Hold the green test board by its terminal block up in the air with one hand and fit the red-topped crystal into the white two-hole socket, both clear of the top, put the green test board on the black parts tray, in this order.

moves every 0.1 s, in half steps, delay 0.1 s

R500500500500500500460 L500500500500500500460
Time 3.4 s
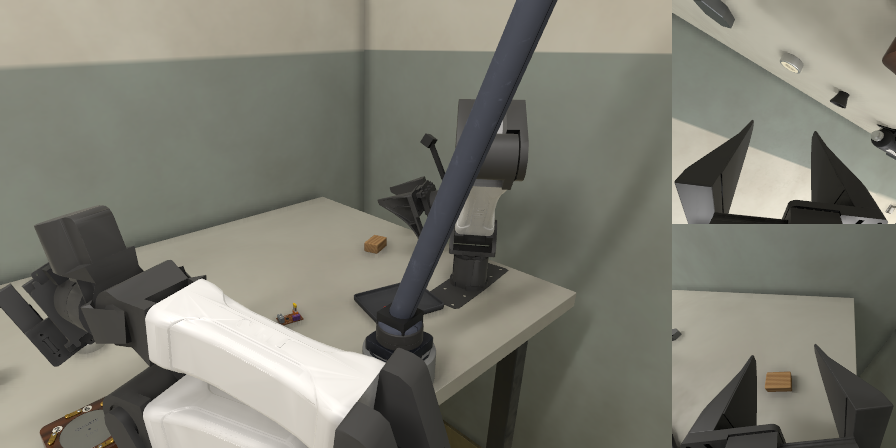C522 R527582495415535541541493591075 L420581381434526570435526429075

R496504493502494492460 L503492505500500492460
R490512483505484481460 L509482513501500482460
R483516470510472470477 L515478529500504469476
R480518461513460462500 L521476545502508461500
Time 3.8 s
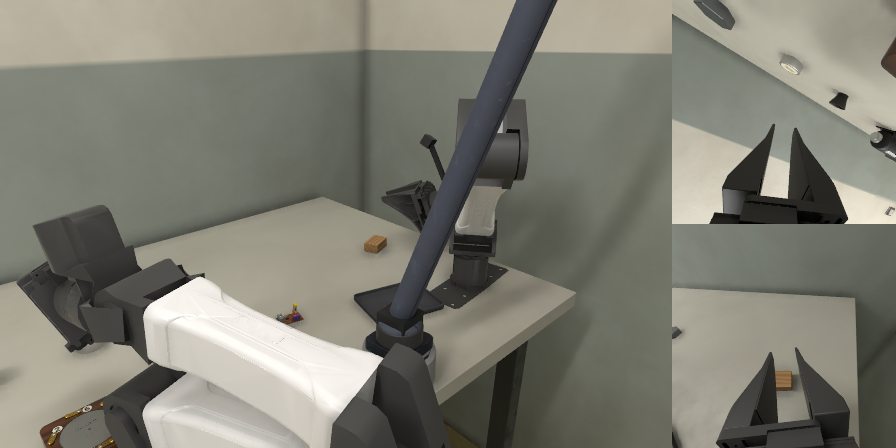C522 R527582494415536539539492592023 L421582382435528571435528429018

R477516454518452457500 L525484559502510457500
R478518450519448455500 L532504563496510453500
R480520447521446456500 L538522565492510452500
R481522447520446458500 L544528566488510453500
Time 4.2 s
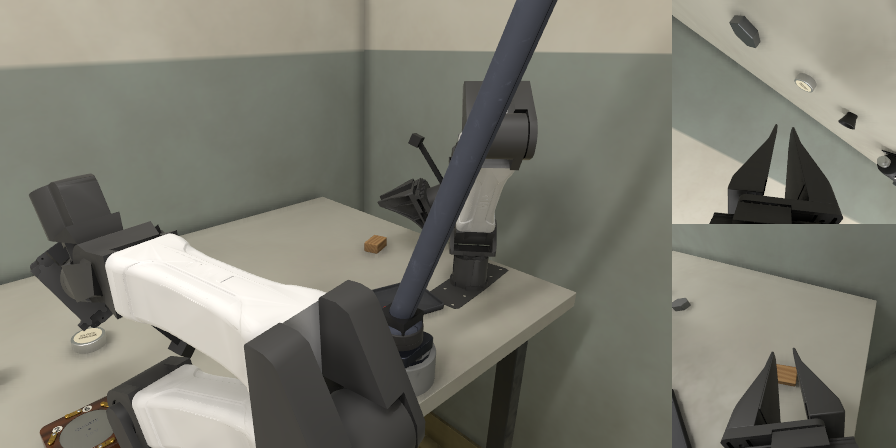C522 R524583490416546527521482596023 L425582389448542574436538433018

R483520448520446458500 L548530565486508455500
R487518451521448460500 L551534562483508458500
R492516454521448462500 L558538553476508460500
R496516455521448462500 L565542543471510463500
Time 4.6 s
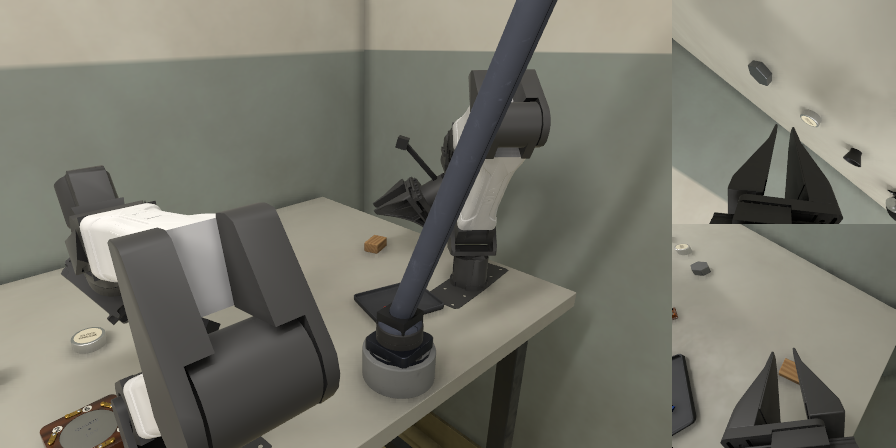C522 R521585484419558512495473596023 L433589397465559573440545434018

R500516456520448464500 L571544534464512465500
R502516457522446465500 L577546528459516470500
R504516457522446467500 L582542519454520473500
R504516457521444469500 L583538515452522478500
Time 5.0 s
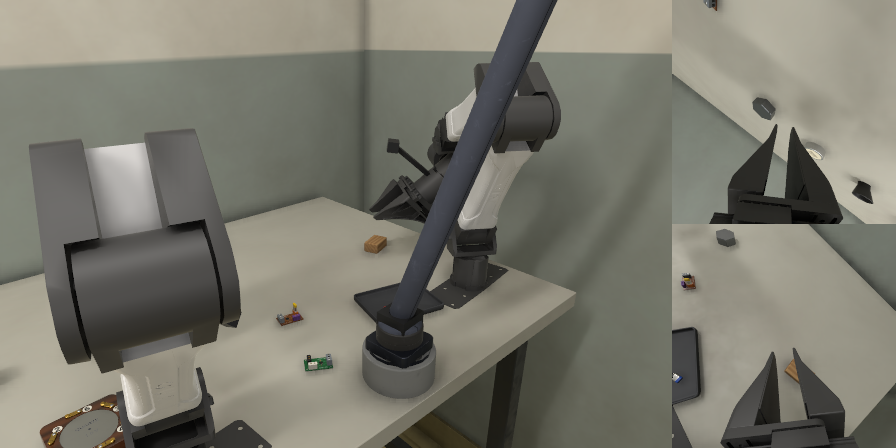C522 R519587479426567500471467590023 L443596403482574565440544433018

R505514460521444469500 L585532507451524482500
R505514460523444471500 L583528500450526486500
R508512463523444471500 L583522494451528489500
R510512465522444473500 L580516487451530490500
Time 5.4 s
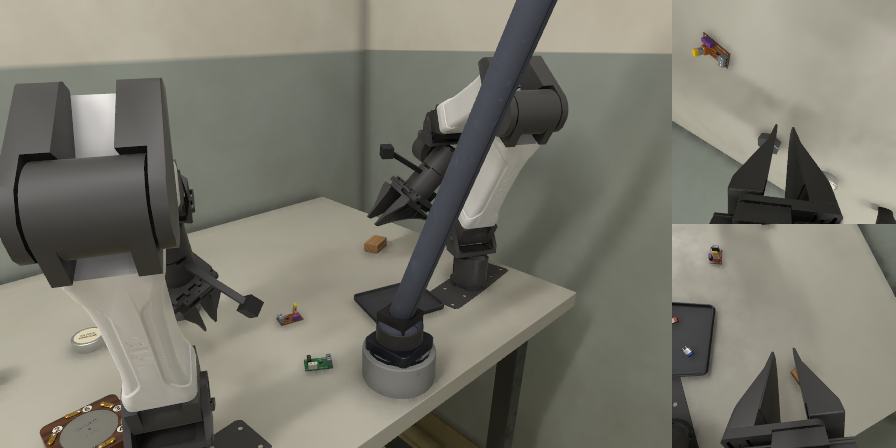C522 R519588473435576490447465577023 L455601405497587549434535434018

R513510468522444473500 L580508481451534490500
R515510469522442473500 L579500476451538490500
R515508469522442475500 L578494472452540493500
R515510469523442475500 L578488468452542493500
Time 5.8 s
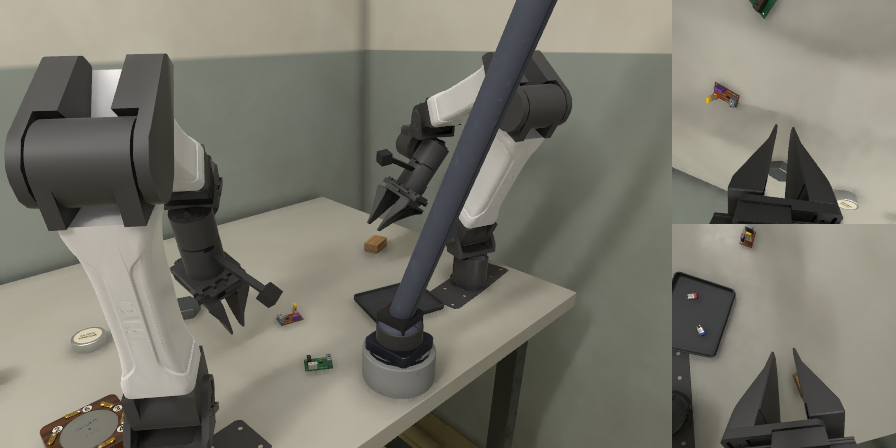C522 R519589468446583482427465559023 L466603405506595531425525439018

R515508469521442477500 L577484463452544493500
R516508471521442477500 L573480460452544495500
R517506476521442477500 L570478457452544495500
R516504480522440479500 L566476456451544497500
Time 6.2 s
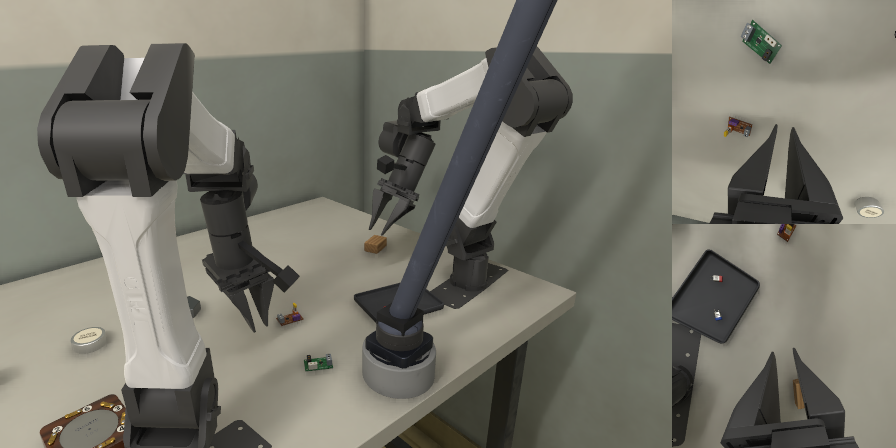C522 R520590463459588477412468536023 L476601403512599512415516449018

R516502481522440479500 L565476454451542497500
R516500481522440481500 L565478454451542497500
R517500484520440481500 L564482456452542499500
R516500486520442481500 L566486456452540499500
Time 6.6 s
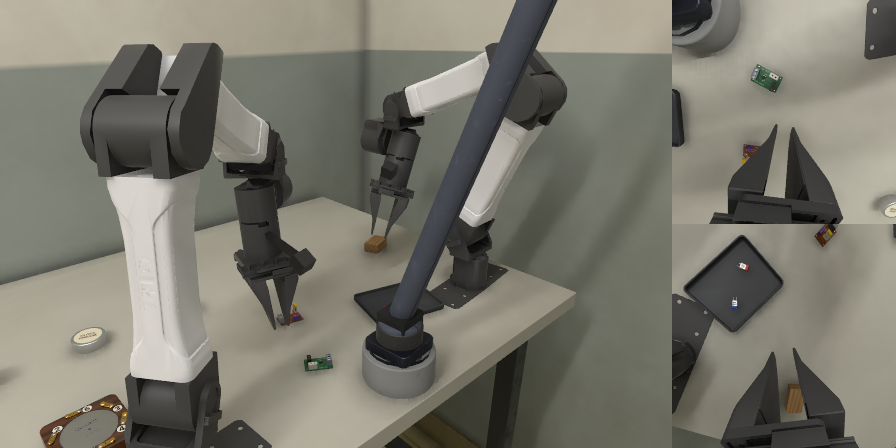C522 R521591460472593476404473510023 L484599399512599492407509463018

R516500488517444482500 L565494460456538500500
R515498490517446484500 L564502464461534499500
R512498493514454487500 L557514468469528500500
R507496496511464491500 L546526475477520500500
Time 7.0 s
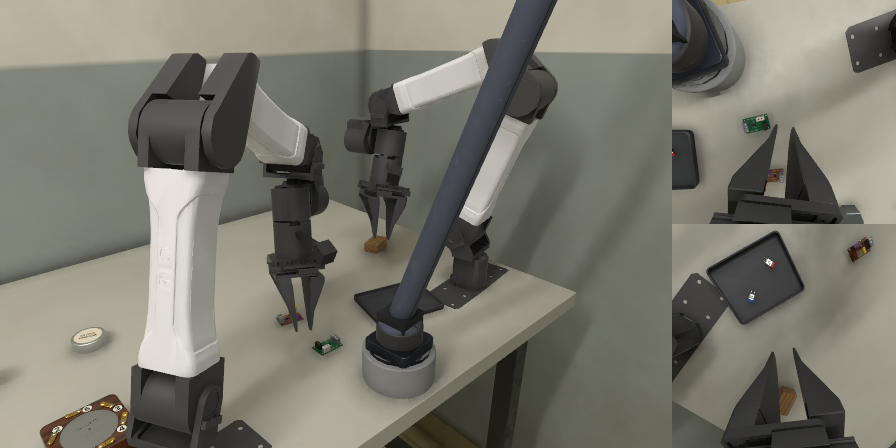C522 R522591457484596476403480485023 L493599395508596474402503478018

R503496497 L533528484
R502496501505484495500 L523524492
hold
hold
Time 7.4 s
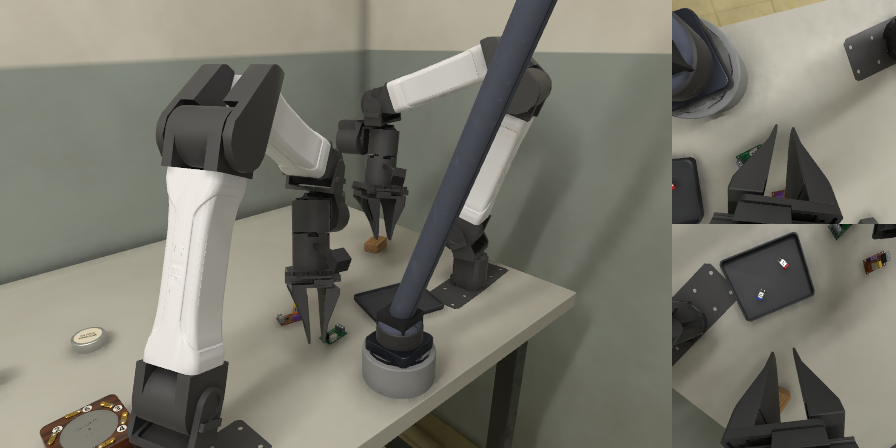C522 R522591456489597477405483474023 L497602392505594466401500484018

R499496504
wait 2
L511490511501490498500
L515468521504474499500
L521458537508458500500
L530458558512444501500
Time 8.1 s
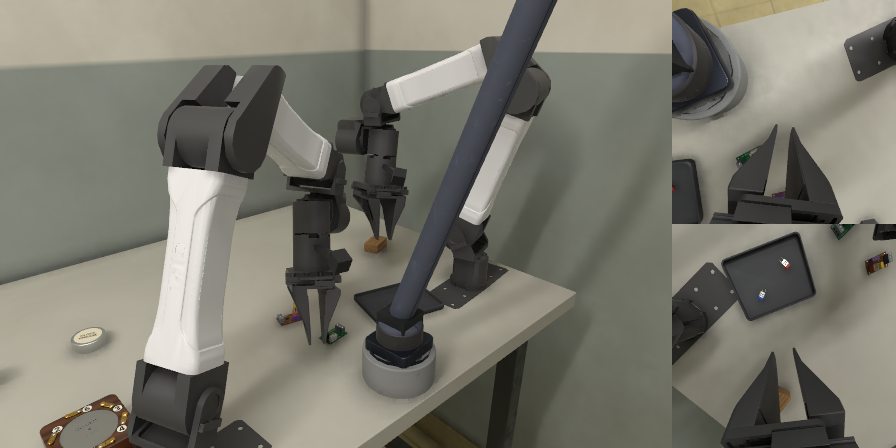C522 R523591456489597478405483473023 L497602393506594466401500483018

L532468571512436501500
L534482578512430503500
L533492582510428503500
L533500584510426503500
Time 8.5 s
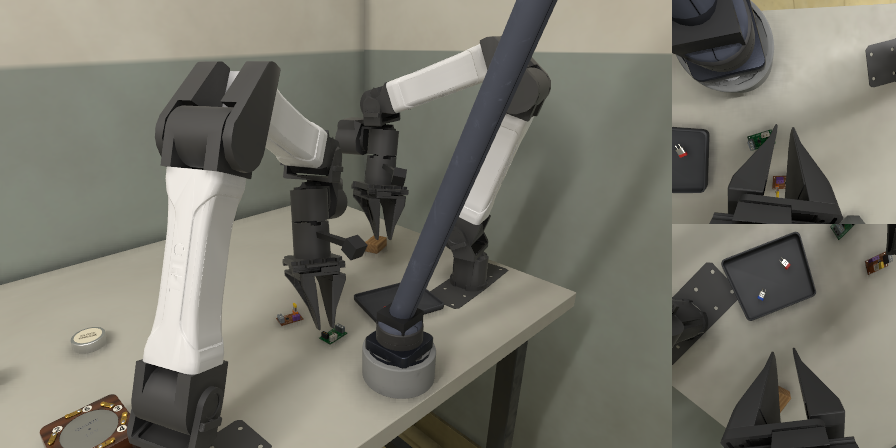C522 R523591456489597478405483473023 L500599399511595472407499463018

L530508587510430501500
L527516589509434498500
L518526569504446499500
L509538542498460499500
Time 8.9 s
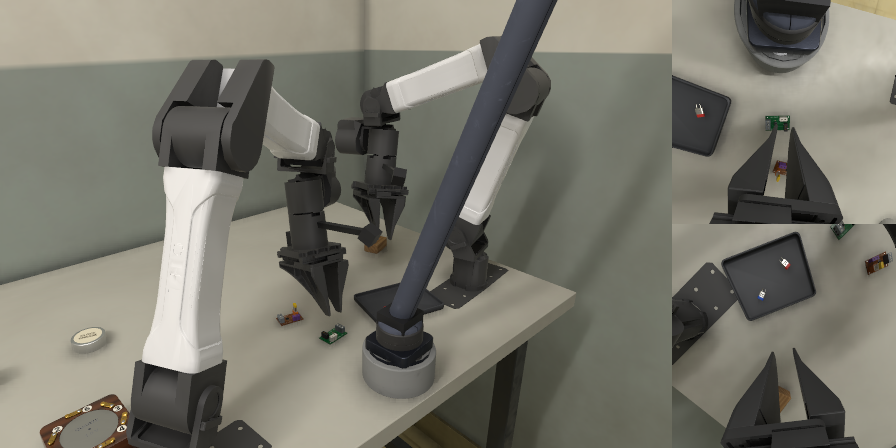C522 R523591456489597478405483473023 L502599408515597479420500440018

L503538519496472501500
L502534507
L501528498
hold
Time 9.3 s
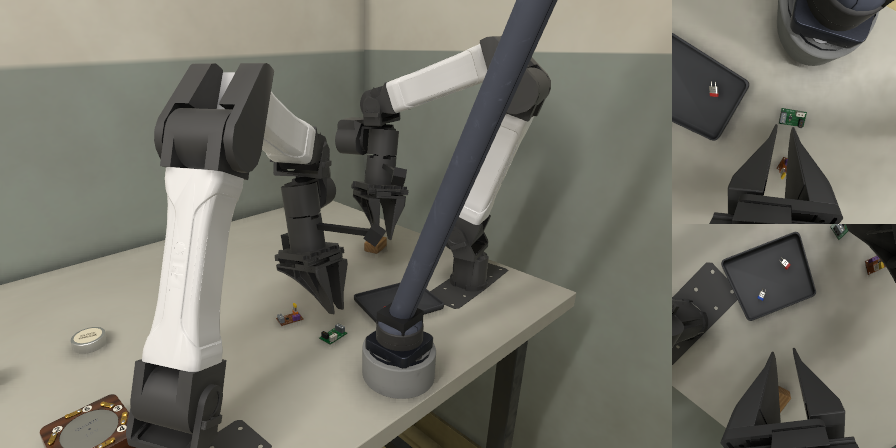C522 R523591456489597478405483473023 L503601413518597483430500429018

L501518498494494498500
L504508499500498494500
L510498501506502487500
L513498497509504482500
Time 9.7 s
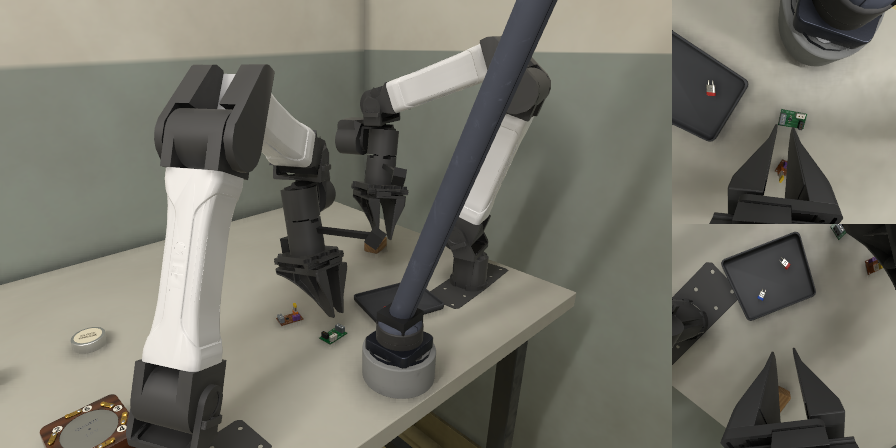C522 R523591456489597478405483473023 L503602413518597483431500428018

L516500496512504480500
L514506494511504482500
L512510495
L507522498505502489500
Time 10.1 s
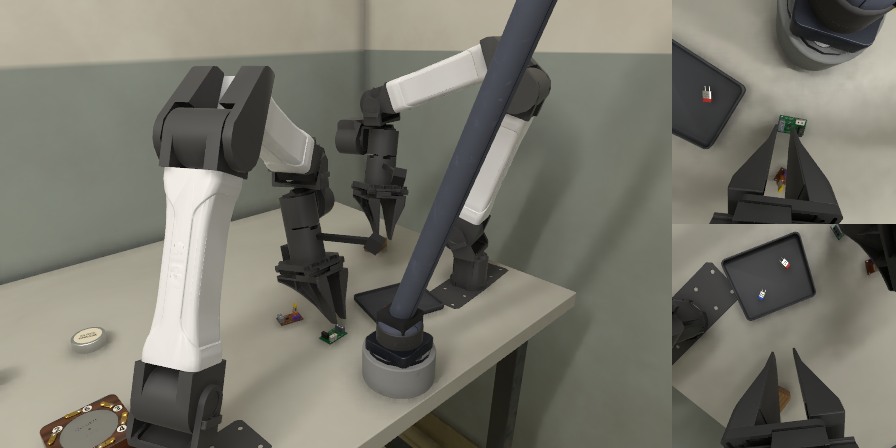C522 R523591456489597478405483473023 L504604411522596483431503428018

L505532497500502494500
L503532497
L501530496497502497500
L500528494
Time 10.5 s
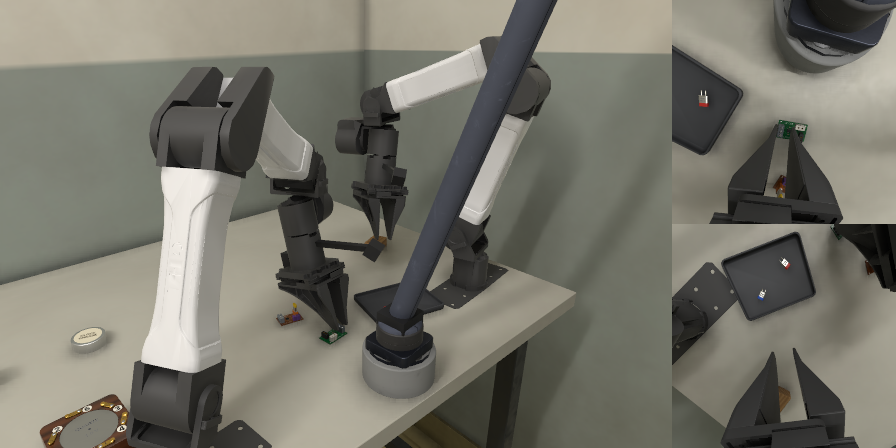C522 R522591456489597478405483473023 L505607411524596485430506429018

hold
hold
hold
L500512494497500497482
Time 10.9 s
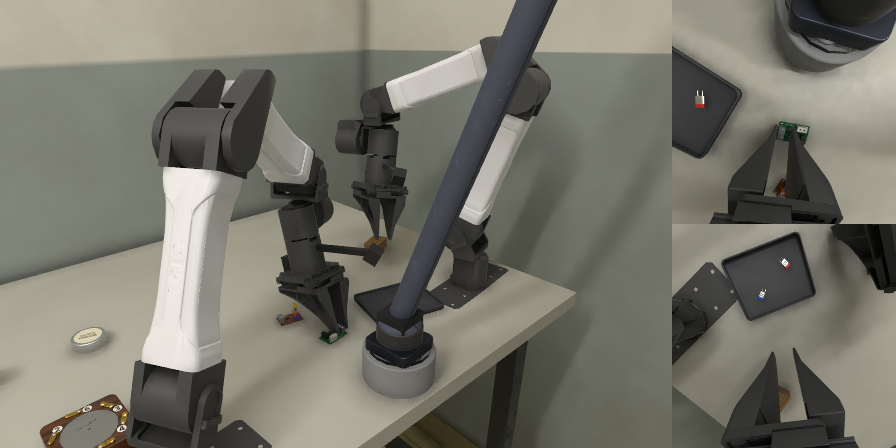C522 R522591456489597478405483473023 L505608411524596484430506429018

L501506496498500499500
L501500498500500500500
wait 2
R499498502 L500478500
R500500500505496497500 L498458499502500499500
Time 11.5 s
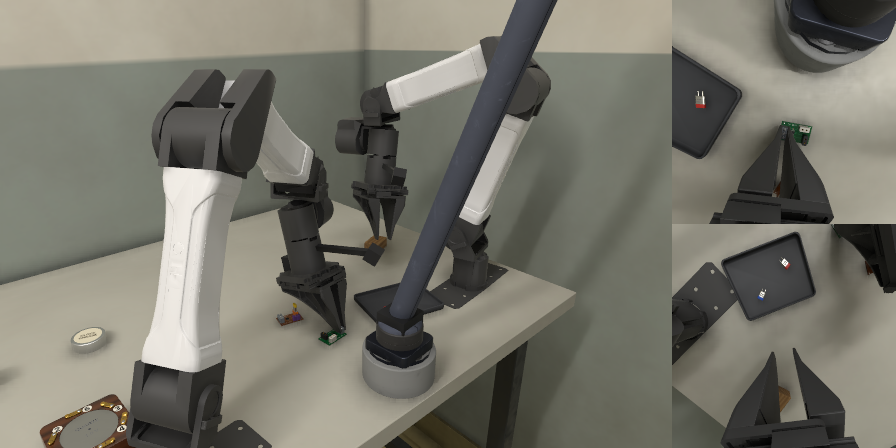C522 R522591456489597478405483473023 L505608410524596484430506429006

R503508490512492495500 L496436499502498494500
R502516478516486494500 L492418500501496488500
R501522461522476494500 L480404499501490482500
R498524448529470493500 L466402495501482475500
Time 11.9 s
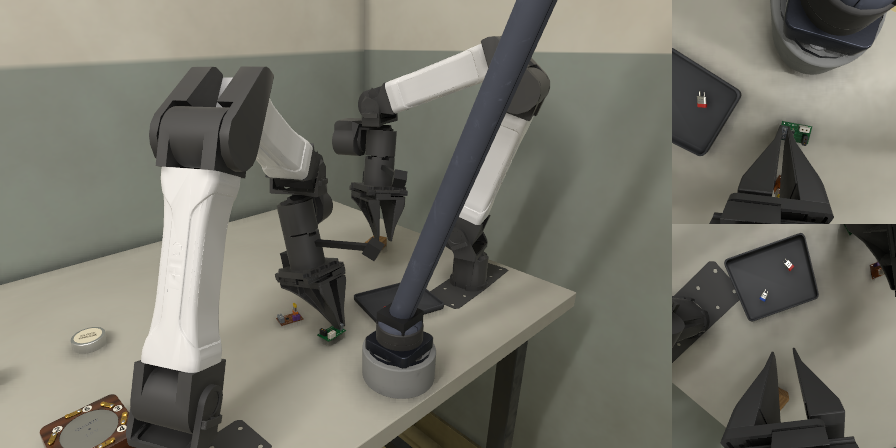C522 R522591455492598480406486468023 L505605410525596484431505428006

R498528439531466494500 L452412493500478471500
R495526436532464496500 L446422493502476469500
R492528438532464498500 L446430493504476470500
R492532438533464501500 L444440491504476470500
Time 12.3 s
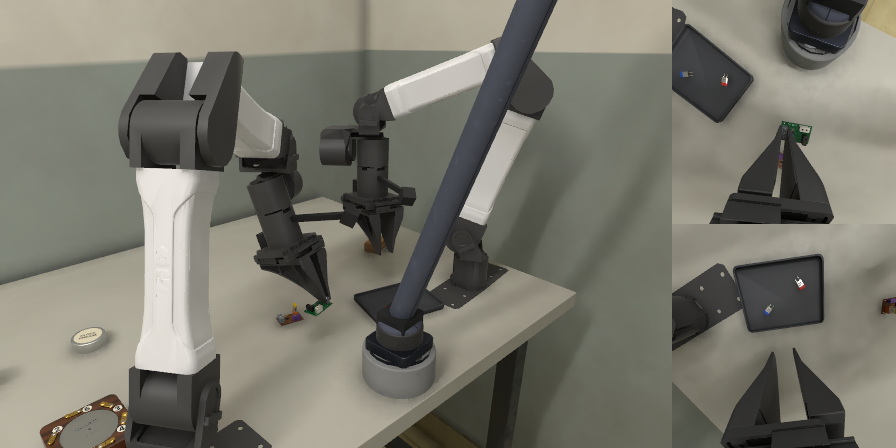C522 R522594445497599489414492449023 L498594412535593489440514421006

R493536436532464505500 L446444491504476470500
R493542434529464508500 L445446495508476471500
R495548436526466511500 L449450496508478471500
R496550441521470514500 L455456496509480475500
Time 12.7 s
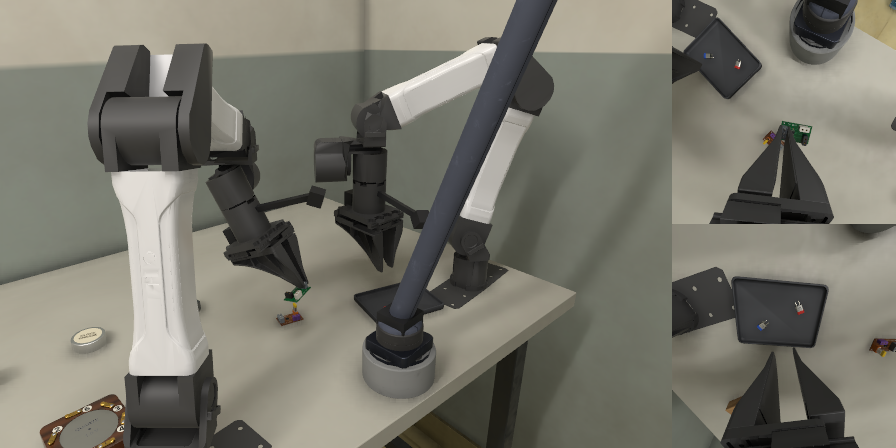C522 R522597435497600500427498432023 L489588412545589497452521415006

R502552455518474511500 L464464494508484479500
R509550469513482506500 L474472491506488485500
R509542484510490503500 L484478489
hold
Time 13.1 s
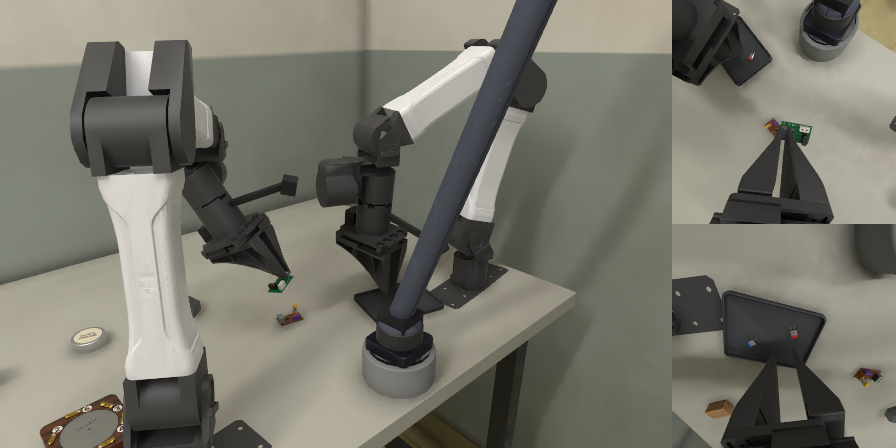C522 R523603428493600506438500422023 L483585413551586504462527412006

hold
R498512499504500501500 L503490488502500494500
hold
hold
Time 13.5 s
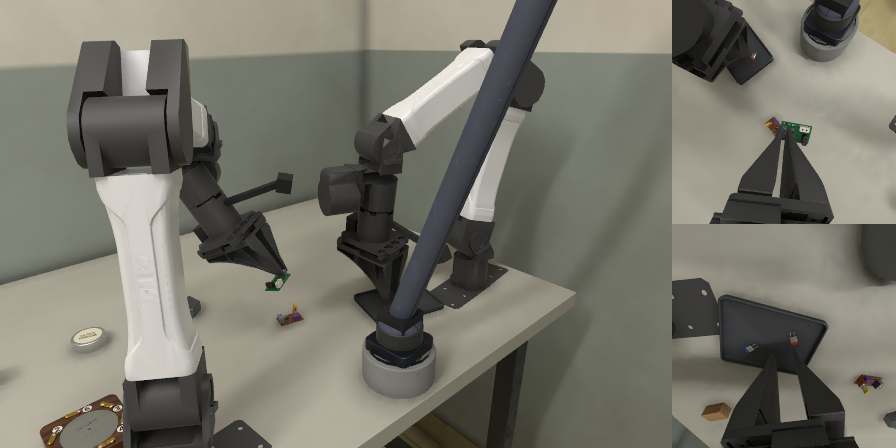C522 R523604427492599507439501421023 L482584413552585505463528411006

R503512490496496499500 L503490490
R501514480490494497500
R499518475488492499500
R499524473488492499500
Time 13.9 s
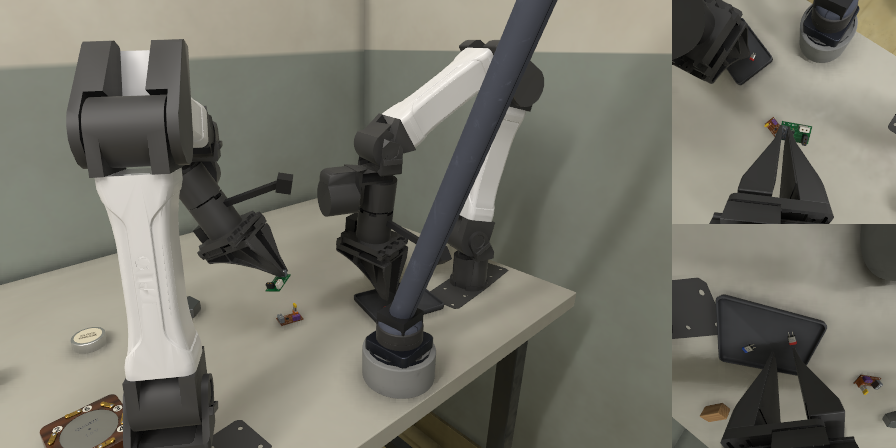C522 R523605427492599507439500421023 L482584413553585505463528411006

R498530477
R498532483492494498500
R499534489
R500532492
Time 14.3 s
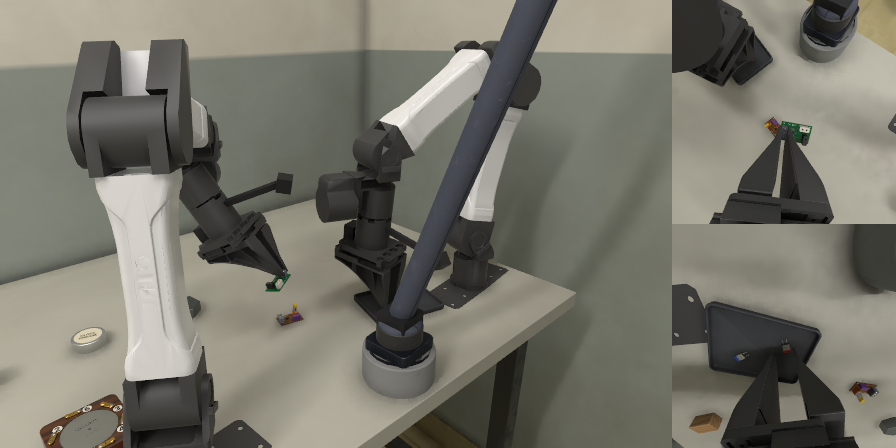C522 R522607424492600503440497420023 L482584413553585505463528411006

R503528497
R505522497499496498500
hold
hold
R504516499499498498497
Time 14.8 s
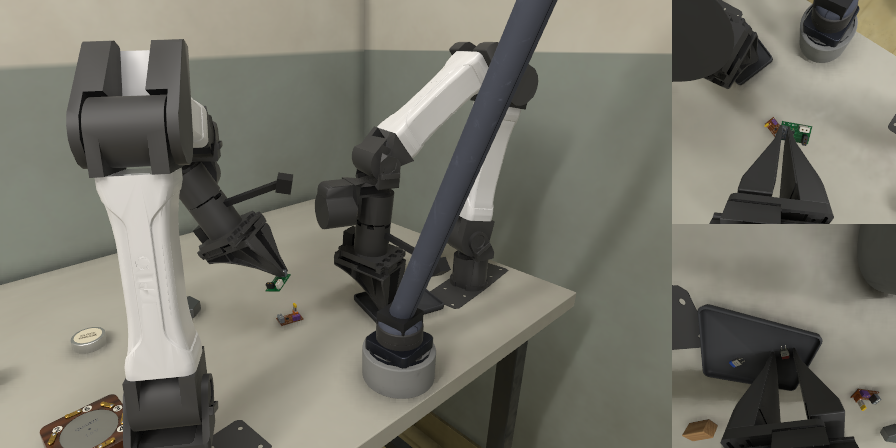C522 R522610424492600502441497419023 L482584413553585505463528411006

hold
R504516499501498498497
hold
R504516499501498498497
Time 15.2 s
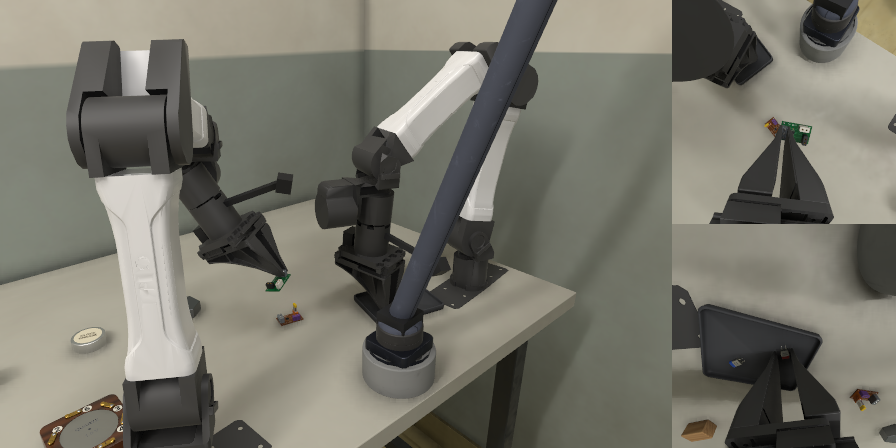C522 R522610424492600502441497419018 L482584413553585505463528411006

hold
R504516499501498498497
hold
R504516499501500498497
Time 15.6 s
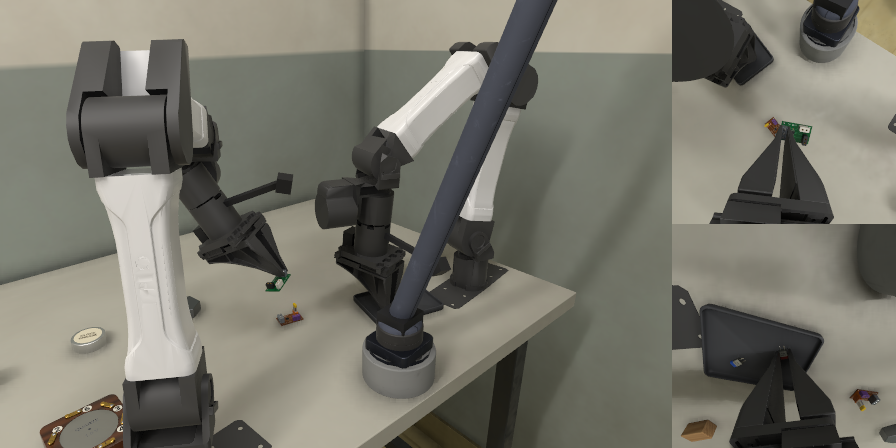C522 R522610424492600502441497419012 L482584413553585505463528411006

hold
R504516499501500498497
hold
hold
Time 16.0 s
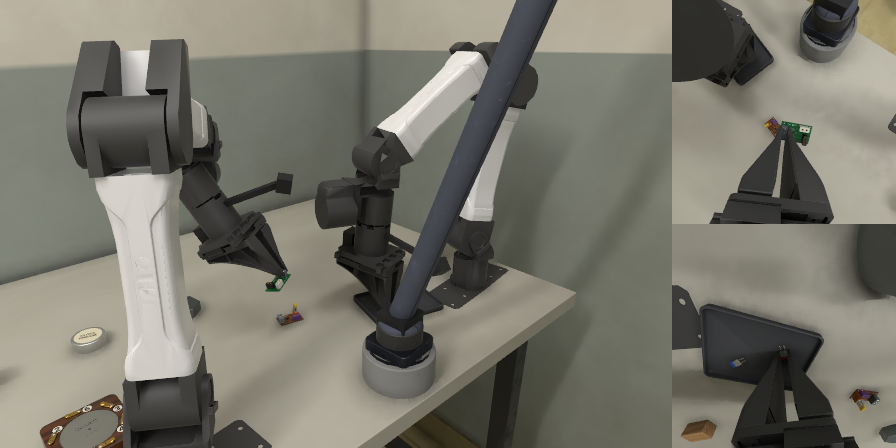C522 R522610424492600502441497419010 L482584413553585505463528411006

hold
R506492502501498498495 L505484497504494493500
R503468503502496501500 L508480500506486487500
R497446503507488506500 L512472501507480483500
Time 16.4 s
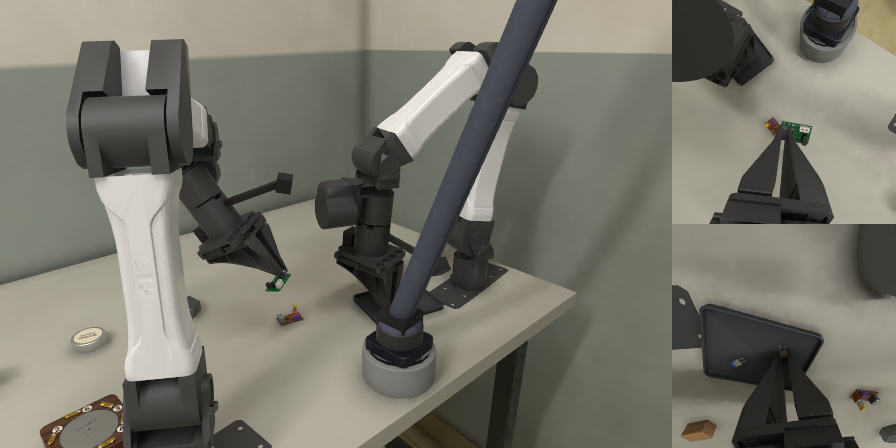C522 R522610424492600502441497419010 L482584413553585505463528411006

R489424503513478514500 L514468502508476479500
R470408496516466525500 L514464502508474477500
R457408490518458534500 L514460502508474477500
R453416489521454537500 L512460501509474475500
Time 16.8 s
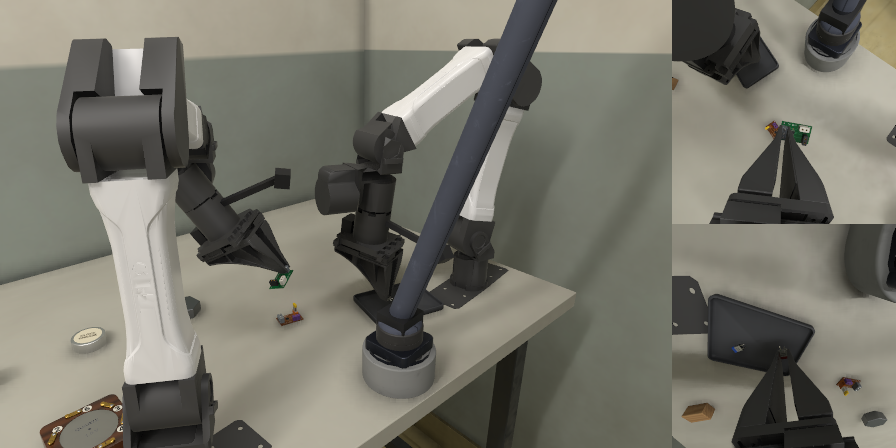C522 R520602423486599503448496415010 L483581412557581511472531409006

R450424486523452537500 L513460499509476475500
R442432478523452537500 L513460499509476475500
R433436471524452540500 L513460497509478475500
R431438464524452542500 L513460497507478475500
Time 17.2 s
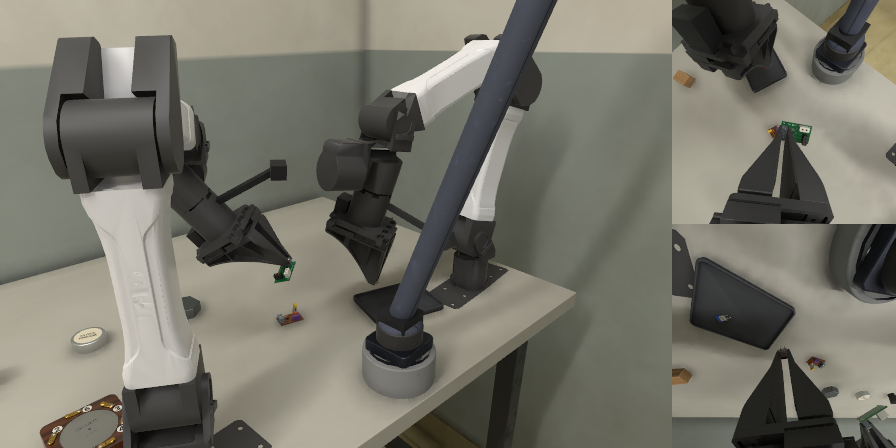C522 R514593420471595506466496406010 L485577411562577518483536408006

R430438462524452542500 L511460497507478473500
R430438460526454542500 L513460497507478473500
R431432458525456544500 L513460497506480471500
R431426458525456546500 L516458496506480471500
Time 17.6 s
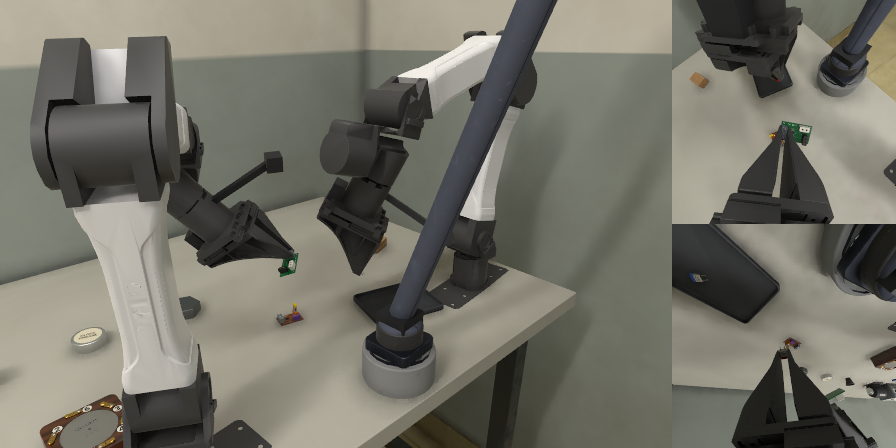C522 R508586415455589507486501401010 L486574410566571525494539408006

R431422456524458548500 L513456497506482471500
R432420454524458548500 L513456497506482471500
R434416453525460551500 L512456495506482471500
R433412450525462551500 L512456495507484469500
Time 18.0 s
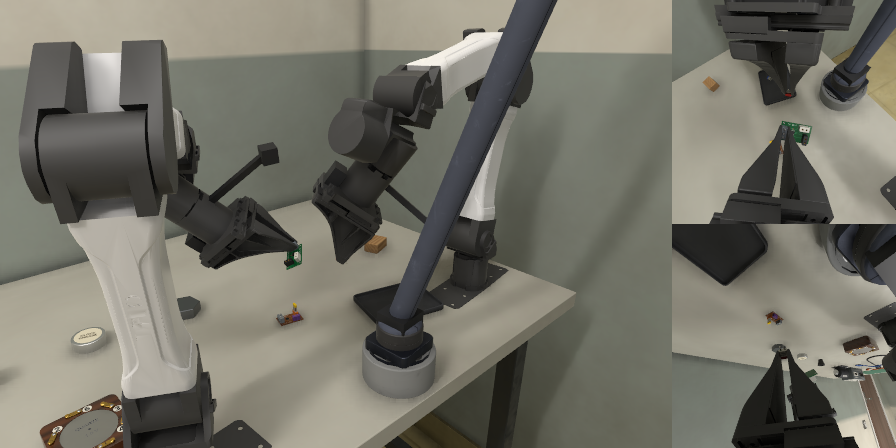C522 R501577410439579505503509400010 L487570409571564531504540409006

R435410449525464553500 L512456493507484469500
R434408446525466553500 L512458495506486471500
R436410447525468553500 L510462494506488472500
R439426450523470550500 L508470494
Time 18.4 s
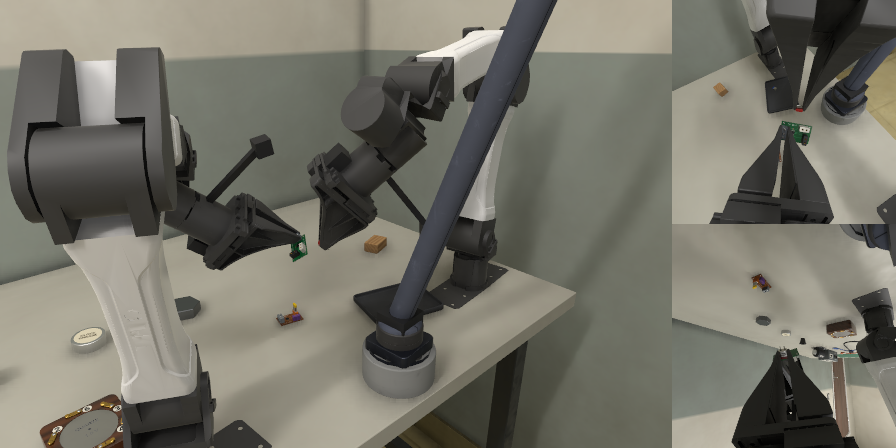C522 R495568404425566501516520403010 L489566408574556537514541410006

R444448455523474544500 L506478493
R452472472519482534500
R461498489516490523500
L501492498502498492500
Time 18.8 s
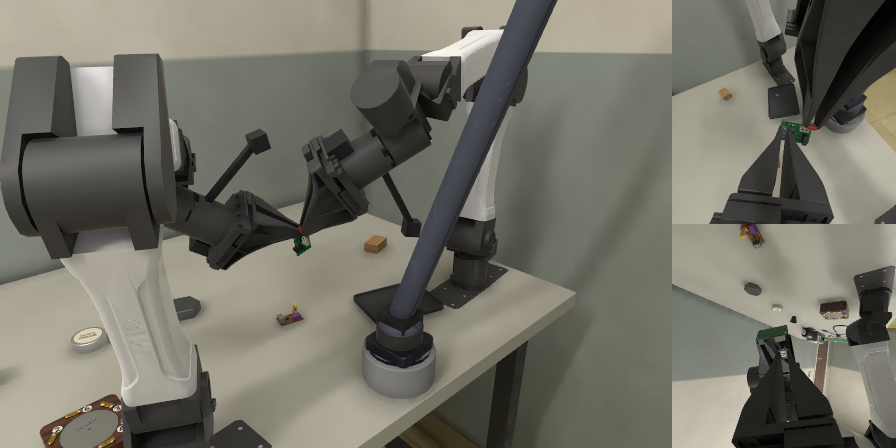C522 R489561399415552496523531408010 L490563408576551539519541411006

R484520506
L501494498
hold
R493508502 L501494498503498497500
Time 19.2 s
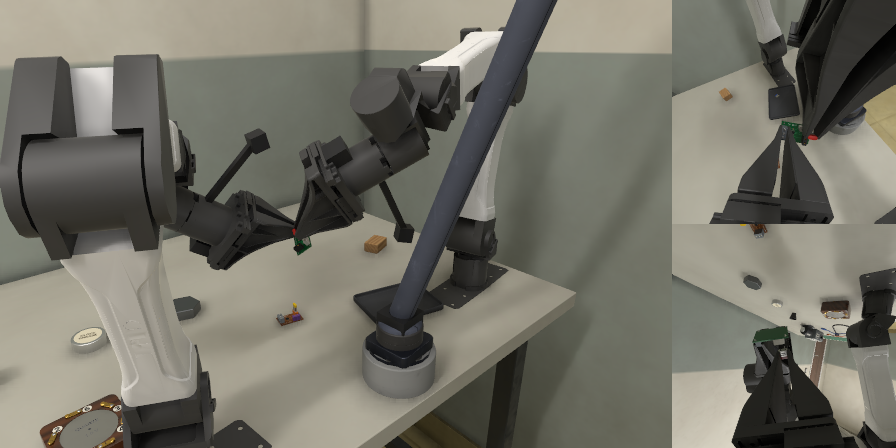C522 R487562399413550497523535409010 L490563408577551540519540411006

R500512508499508502500 L497496497503498503500
R504514514498514501500 L494500498506496510500
R506516516 L492500498505496512500
R506516516498512499500
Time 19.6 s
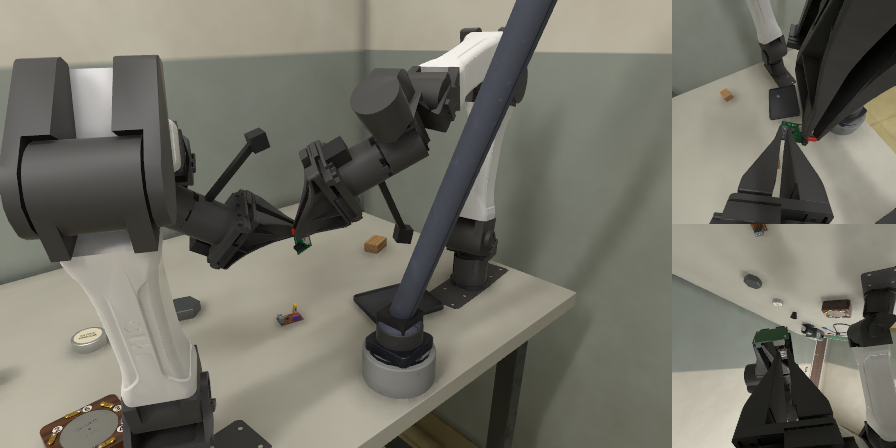C522 R487562399413549497522535409010 L490563408576550540519541411006

R506518516 L494502500
R506520514503506497500 L496502501502498507500
R504518514505504497500
R505516512
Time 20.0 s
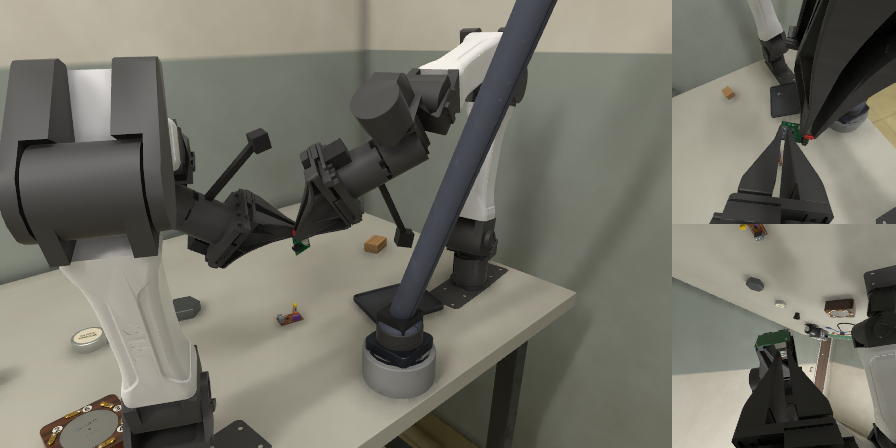C522 R487563399413549499519533408010 L489564408574553541519543412006

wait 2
R504516514507504498500 L498498499
R504516516508504500500 L499500498504502501500
hold
R504518516
hold
R504514514
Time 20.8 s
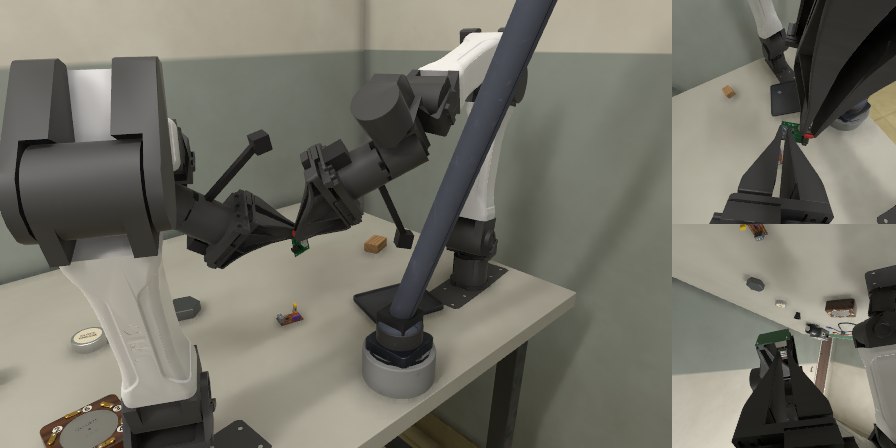C522 R487563399412548500519533408010 L489564408574553542518543412006

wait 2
R518534524516500488500 L503486497504502495500
R534554536527498478500 L506474493505504491500
R549578555538496467500 L509458490506506485500
R565598574549496458500 L513444485510508480500
R571606582555496453500 L513440483510508478500
R575610587558496450500
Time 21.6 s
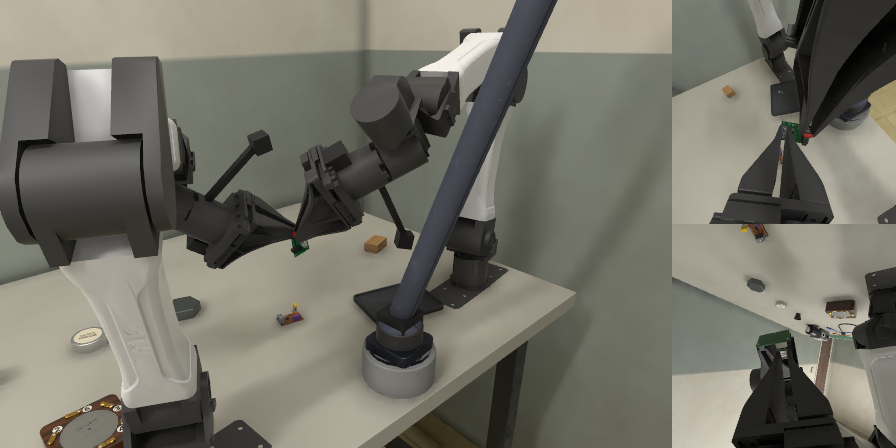C522 R488564400413549500519534408010 L489564408574553542519544412006

R573608587557496451500
R567598581554496455500 L513446485508508479500
R555580563543498466500 L508462488506506485500
R540558544530498475500 L504480493504504493500
R522534525516500486500 L501496498501502498500
R506510508505500497500 L498510501499500504500
R495494496497502503500 L497512503
R489482489492502508500 L497512503499498504500
R487480486491502510500
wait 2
R494492492495500505510 L498506501499500502500
R499500498499500502508 L498502501500500500500
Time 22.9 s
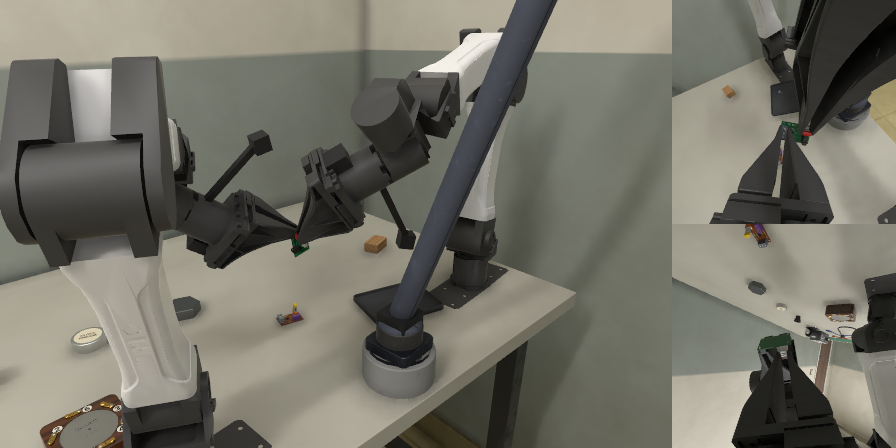C522 R488564400413550500519534408010 L489564408574553541518543412006

R499502498500500500500
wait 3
R502504501
hold
hold
R509492505502502501500 L502502501
R516480511502504501500 L502502501500502500500
R529472514502504499500 L504504501499502502500
R540464519503502497500 L504508501499504504500
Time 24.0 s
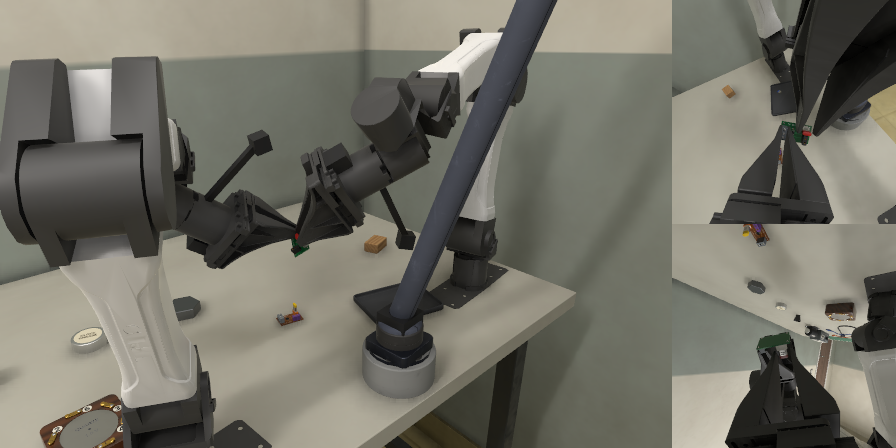C522 R488564400413550500519534408018 L489564408574553541518543412006

R546452536501500490500 L510530503495510511500
R550444560501500482500 L517556505488516520500
R550438591501498475500 L529584508480526528500
R548434617502494469500 L537602510474532532500
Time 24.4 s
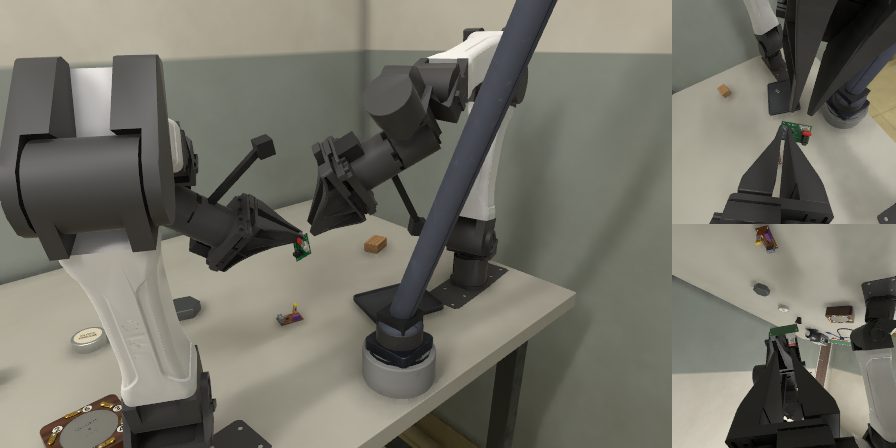C522 R493560403415553501521535409018 L491567407574556537514541410006

R542432634500492469500 L540604513473536536500
R538430639500488471500 L543602516473538538500
R536428632498484477500 L547598517472538540500
R532428625496480484500 L552592523472536542500
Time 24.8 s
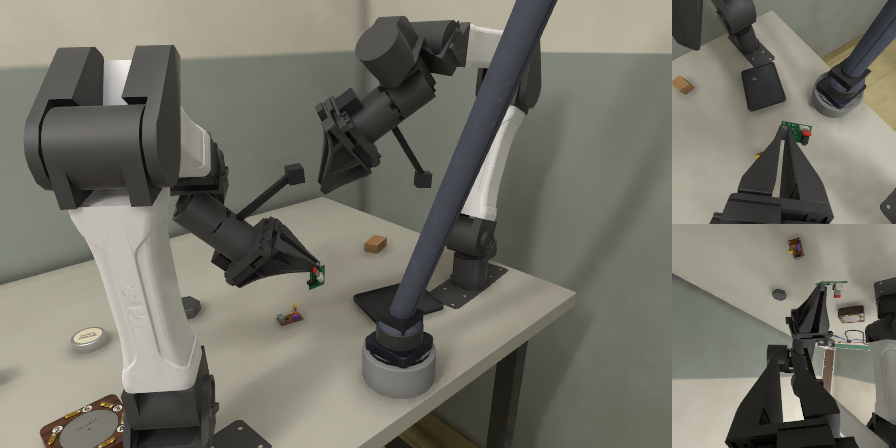C522 R496550420420560501521531407018 L497580409571568517495529404006

R531432621496476493500 L557584533471532546500
R528434618496474499500 L563576542470526550500
R527432611498474508500 L570566555472520557500
R524430602499472512500 L575554566475514560500
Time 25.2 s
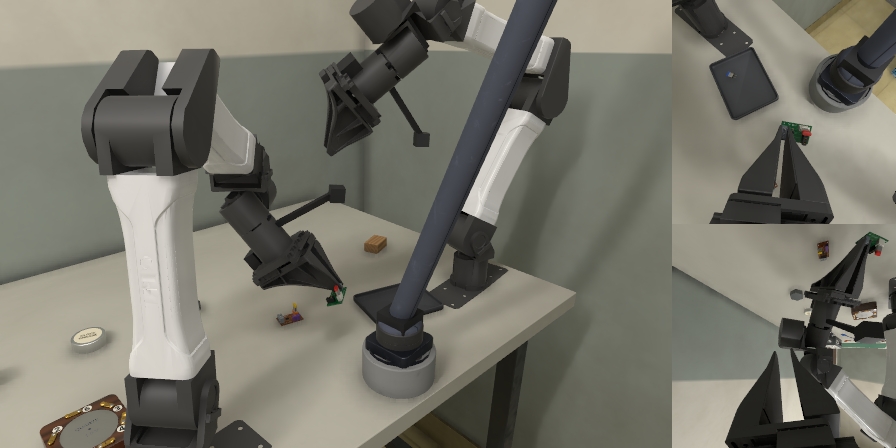C522 R498541439422562500522527406018 L506590413560580498475516404006

R517430594502472517500 L582546577483508562500
R511430588504474522500 L587540582492504560500
R500434581508476523500 L583546581500500554500
R494440575510478525500 L573556572504498545500
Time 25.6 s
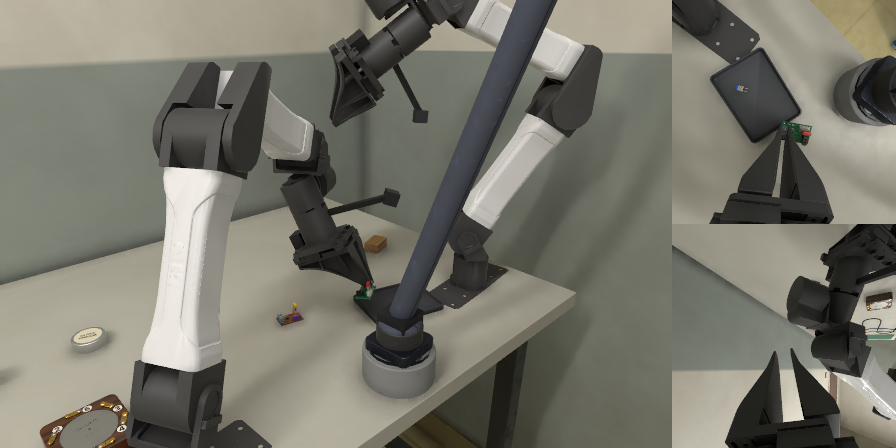C522 R499533457418557499521529407018 L519594425541591491465506406006

R493450564511486522500 L550576553503498534500
R493460554508494517500 L528594533500498523500
R492470537 L508592515
R490476520 L500578506497498510500
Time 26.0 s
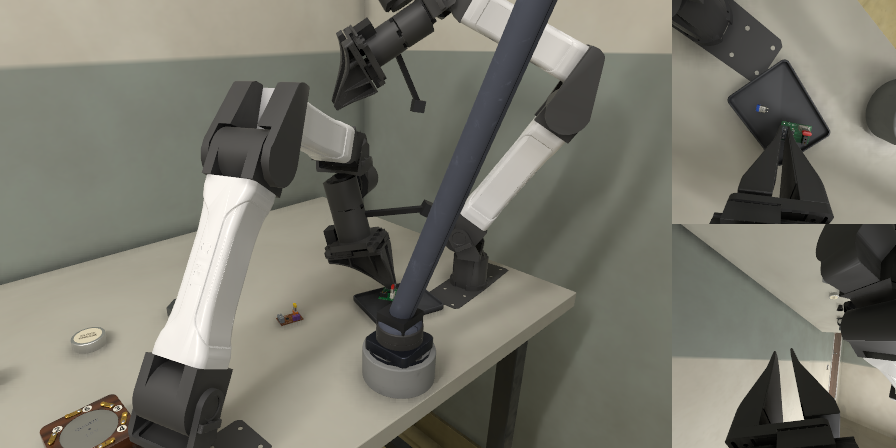C522 R500528467414551500520533408018 L528602431529595492463504407006

L498558506
R493480502504496507500 L498546501499498504500
L496542499
L492544498496498505500
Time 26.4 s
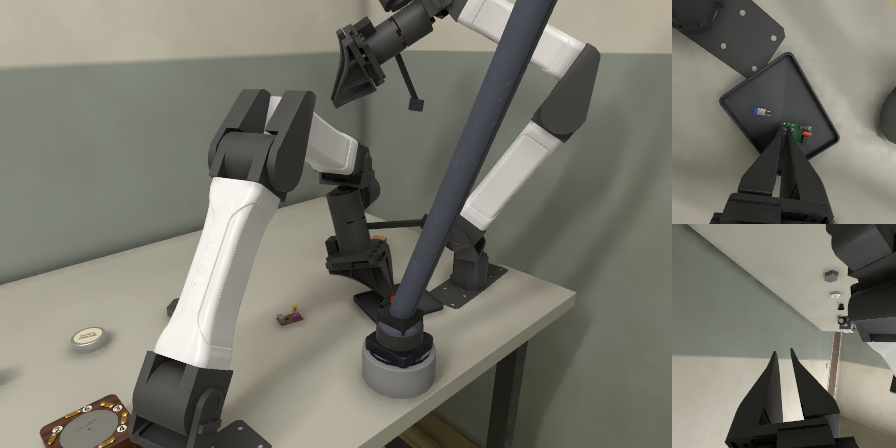C522 R500528469414550499520534408018 L528606432528596492463503407006

L492546498
hold
hold
L490544497496498507512
hold
